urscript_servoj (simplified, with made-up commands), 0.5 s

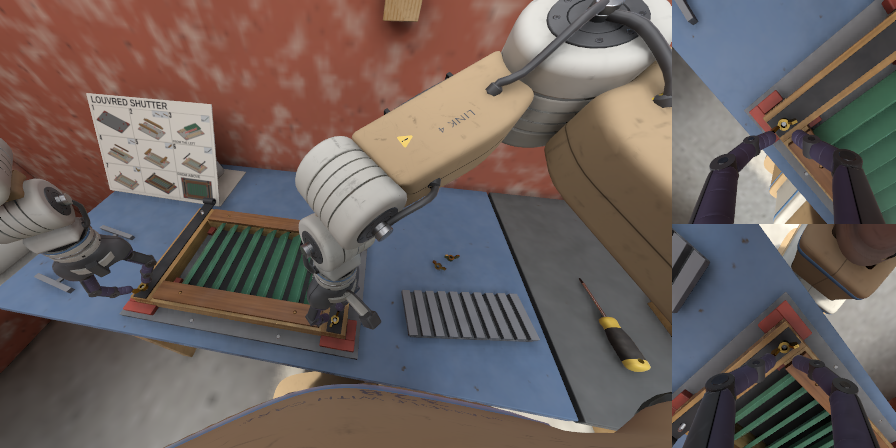R joints 111 -8 -104 113 -65 12 89, 250 -16 93, -2 3 -100, -53 85 3, 18, tips 0 -17 146, 0 17 146. L joints 118 55 -123 120 -77 2 -80, 348 389 92, 7 10 -99, 62 -78 -4, 17, tips 0 17 146, 0 -17 146. Torso joints 513. Base. Camera 98 -6 529, 64 -7 -76, -10 -99 0
right: servoj([1.9345, -0.1347, -1.8080, 1.9710, -1.1430, 0.2028, 1.5516])
right: rq_move(218)
right: set_thumb([0.000, -0.017, 0.146])
right: set_index([0.000, 0.017, 0.146])
left: servoj([2.0671, 0.9525, -2.1531, 2.0867, -1.3368, 0.0314, -1.4022])
left: rq_move(220)
left: set_thumb([0.000, 0.017, 0.146])
left: set_index([0.000, -0.017, 0.146])
set_torso([0.513])
set_base([0.000, 0.000, 0.0000])

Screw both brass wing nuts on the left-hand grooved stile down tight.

right: servoj([2.0391, -0.1980, -1.8933, 1.9716, -1.0144, 0.2668, 0.4715])
right: set_thumb([0.000, -0.018, 0.146])
right: set_index([0.000, 0.017, 0.147])
left: servoj([2.0712, 0.8899, -2.2006, 1.9028, -1.3147, 0.1927, -0.3928])
left: rq_move(219)
